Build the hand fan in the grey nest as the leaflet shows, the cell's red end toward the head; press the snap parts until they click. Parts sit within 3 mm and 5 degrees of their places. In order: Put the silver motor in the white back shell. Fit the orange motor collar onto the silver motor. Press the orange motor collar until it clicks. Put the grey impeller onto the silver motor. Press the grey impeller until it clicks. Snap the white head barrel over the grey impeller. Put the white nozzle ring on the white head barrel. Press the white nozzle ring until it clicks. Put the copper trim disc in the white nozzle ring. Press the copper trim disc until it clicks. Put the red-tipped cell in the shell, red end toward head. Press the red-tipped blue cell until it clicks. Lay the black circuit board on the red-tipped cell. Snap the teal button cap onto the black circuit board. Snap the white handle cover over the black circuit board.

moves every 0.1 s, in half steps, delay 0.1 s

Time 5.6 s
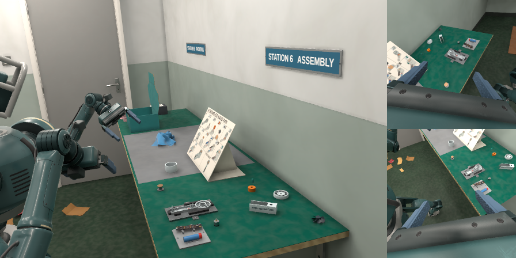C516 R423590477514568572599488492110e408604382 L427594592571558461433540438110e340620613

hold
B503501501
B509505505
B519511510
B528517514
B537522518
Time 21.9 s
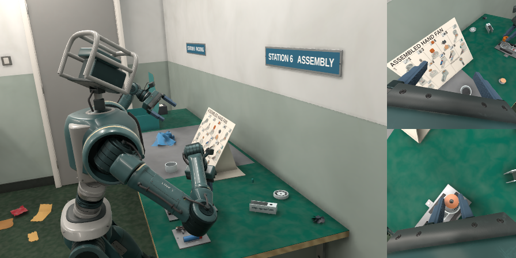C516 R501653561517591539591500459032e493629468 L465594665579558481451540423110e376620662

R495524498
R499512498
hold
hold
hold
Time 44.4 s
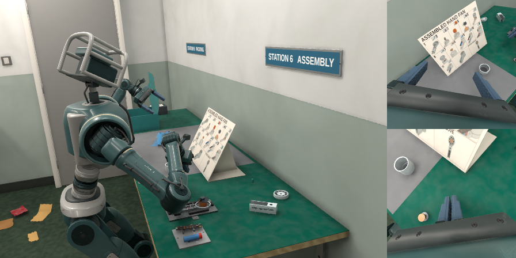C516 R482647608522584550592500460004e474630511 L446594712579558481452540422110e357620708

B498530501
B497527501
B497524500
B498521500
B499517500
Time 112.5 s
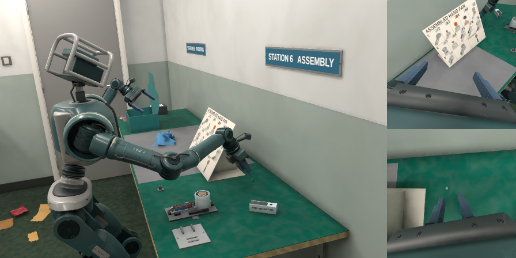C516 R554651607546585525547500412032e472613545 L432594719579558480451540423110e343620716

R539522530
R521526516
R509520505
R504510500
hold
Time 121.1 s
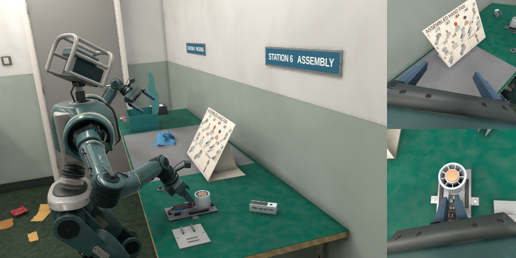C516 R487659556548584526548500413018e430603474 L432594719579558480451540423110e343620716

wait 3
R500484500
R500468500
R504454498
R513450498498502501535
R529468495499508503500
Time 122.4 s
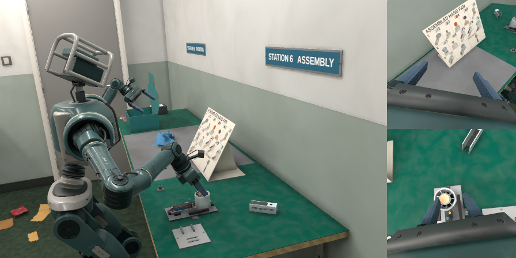C516 R505649553548587514528500404053e441611483 L432594719579558480451540423110e343620716

R591506485497534508500
R592506485499534507500
R592506485499534507500
R593504486499534507500
R591504487499534507500
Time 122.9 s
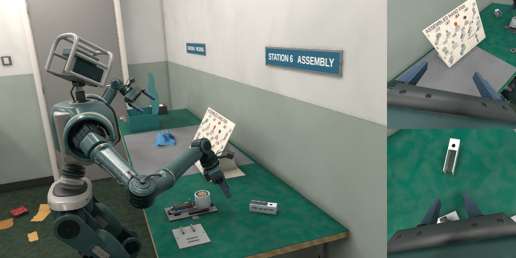C516 R527650550542591500500500400053e453616496 L432594718579558480451540423110e343620716

R591506485501534506500
R589506486501532506500
R583504487500530504500
R564504489499526503500
R547508491501520502500
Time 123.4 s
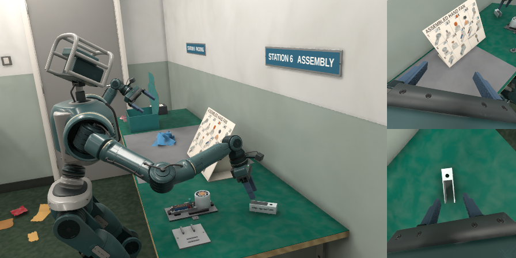C516 R552651546533594489468500405053e469611520 L432594719579558480451540423110e343620716

R529518495
R514526498499504498500
R505520497
R502510499
hold
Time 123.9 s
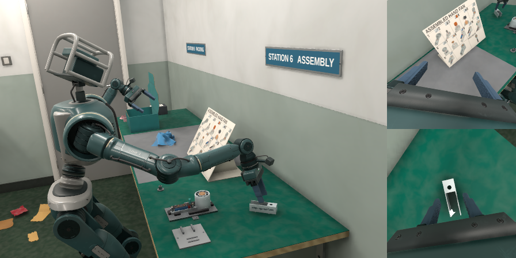C516 R557656545531594487461500408053e470611524 L432594719579558480451540423110e343620716

hold
hold
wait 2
R500512500501500502488
R499524503
R499530503
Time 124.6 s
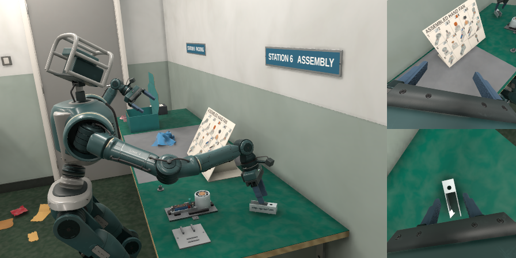C516 R557658545531594487461500408047e470611525 L432594719579558480451540423110e343620716

R498530501
R500528500
R500524500
R500514500
hold
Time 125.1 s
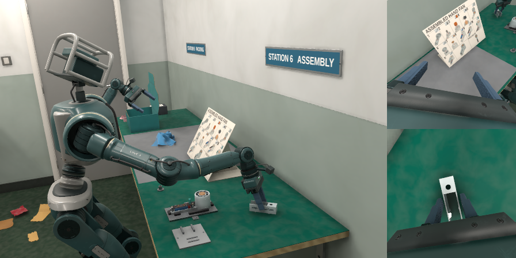C516 R557664545531594487462500408041e470613526 L432594719579558480451540423110e343620716

hold
R500500500500498500460
hold
hold
hold
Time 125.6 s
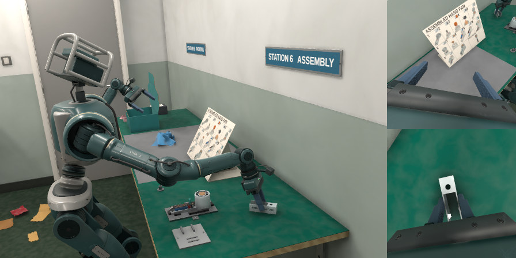C516 R557665545531594487462500407031e470614526 L432594719579558480451540423110e343620716

hold
hold
R500484500
R496464502
R481446502
R461438501
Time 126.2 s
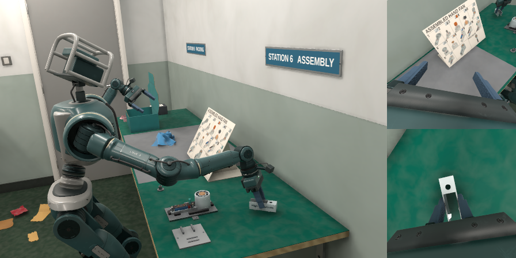C516 R557660546531594487462500407030e469612523 L432594719579558480451540423110e343620716

R442448503500492500500
R427462506500482500500
R413472508501474502500
R402476509501470502500
R394480511501472502500
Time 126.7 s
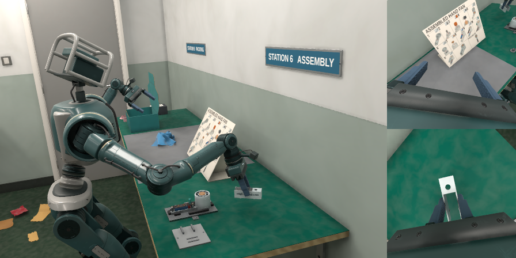C516 R538648547534594492476500403030e460614505 L432594719579558480450540423110e343620716

R390480511501474502500e453506438
R390482511501474502500
R392482510501474502500
R392480510501474502500
R392482510501474502500
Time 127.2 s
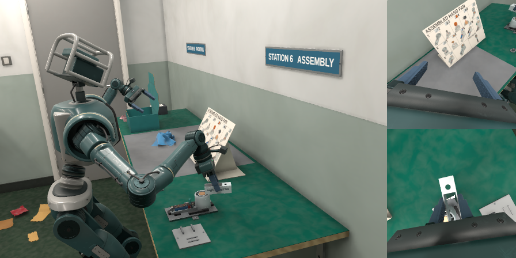C516 R509643550535594501501500400030e448613489 L432594719579558480450540423110e343620716

R394486511498470501500
R401492510498468501500
R416504509501476502500
R428520508501486502500
R449540504501494502500
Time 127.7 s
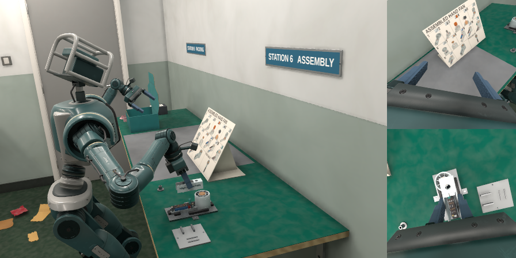C516 R485641552534594508523499403030e440607480 L432594719579558480451540423110e343620716

R470554503
R487554502
R496544502
R500524500
R500508500
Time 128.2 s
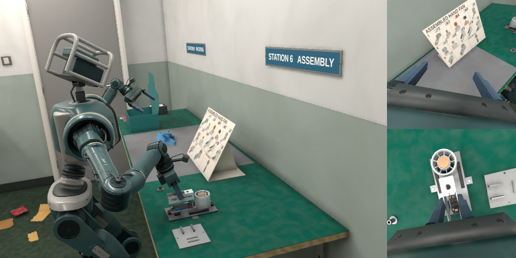C516 R478654553533594509526500403030e435609478 L432594719579558480451540423110e343620716

hold
hold
hold
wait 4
R506506499500498500500
R512514501
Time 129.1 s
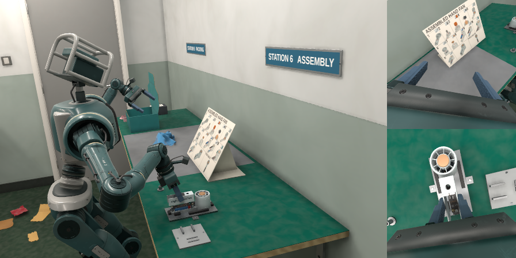C516 R478655553533594509526500403030e435609478 L432594719579558480451540423110e343620716

R508518503503498501500
R503518501504500500500
R500516500504500500500
R500516500504500500500
R500514500503500501500
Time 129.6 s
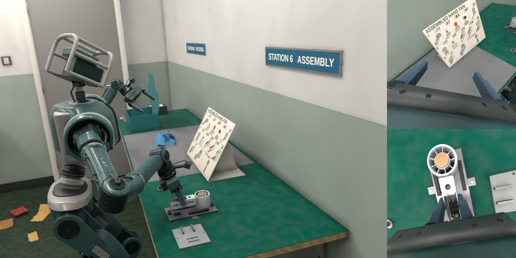C516 R479660554533594512527503404030e433609477 L432594719579558480451540423110e343620716

R500510500
R500506500
R500502500
R501502497
hold
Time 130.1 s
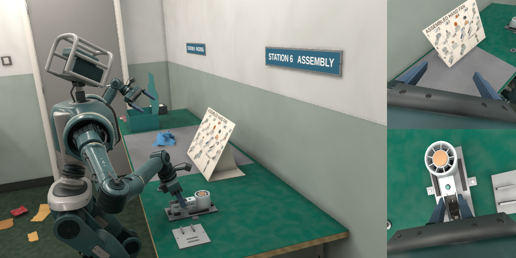C516 R479661553532594513527504404030e433609477 L432594719579558480451540423110e343620716

R500502496497500499500
R501502497
R501502497497500499500
R502504499496500500500
R500504500
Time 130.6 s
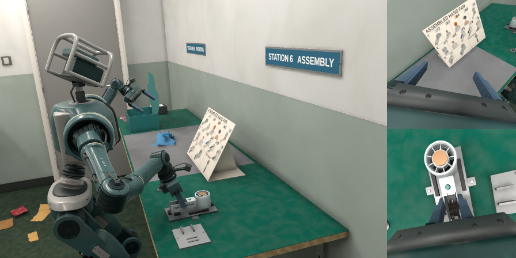C516 R480661553533594510527501404030e433610477 L432594719579558480451540423110e343620716

R499506503
hold
R499506503500500500500
hold
hold
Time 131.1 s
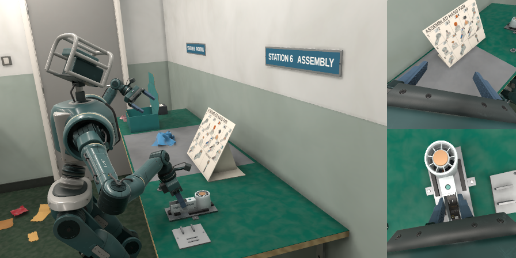C516 R480661553534594509527500404030e434611478 L432594719579558480451540423110e343620716

R499510503
R499514503
R498520501
R498524501
hold
hold
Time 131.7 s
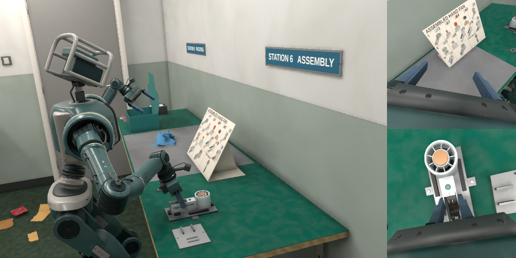C516 R480661553534593509527500404030e433611478 L432594719579558480451541423110e343620716

R498514501
R498506501
hold
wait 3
R498506501501500502511
hold
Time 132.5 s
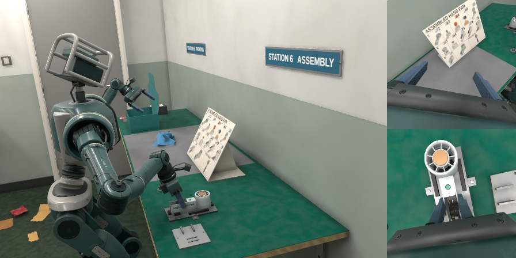C516 R480661553534594509527500404030e433611478 L432594719579558480451540423110e343620716

hold
R501500502
hold
hold
hold
R500484500
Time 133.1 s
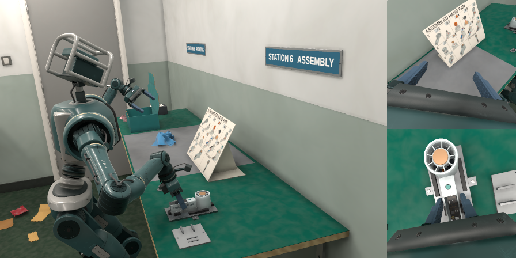C516 R479662553533594510527501404041e434611478 L432594719579558480451540423110e343620716

R499466503
R494446516
R490436534500500500534
R483440557499500498500
R476446576500500496500e569548580
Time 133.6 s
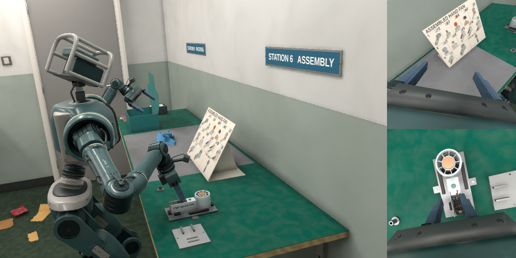C516 R478652557533594510527501404044e438612481 L432594718579558480451540423110e343620716

R473456582e579526586
R474464579501500497500e581498585
R478474561e565486566
R487484542499500498500e544482545
R494492520
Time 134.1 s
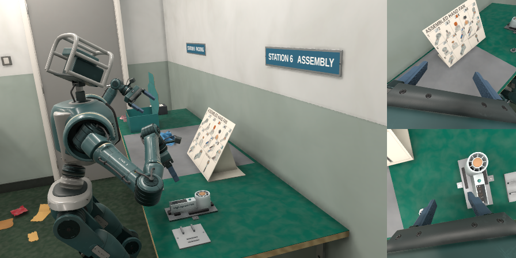C516 R471640578536593510526500404075e459616504 L432594719579558480451540423110e343620716

hold
hold
hold
hold
hold
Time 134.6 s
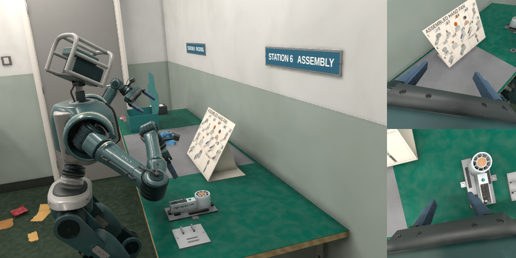C516 R471639580536593510526500404075e460616505 L432594719579558480451540423110e343620716

hold
hold
hold
hold
hold
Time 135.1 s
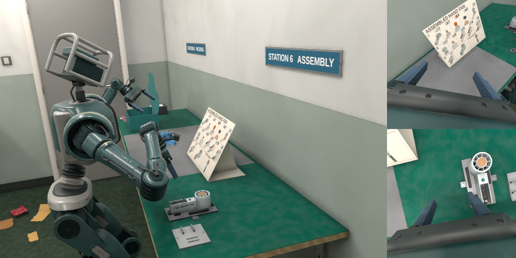C516 R471639579536593510526500404075e460616505 L432594719579558480451540423110e343620716

done
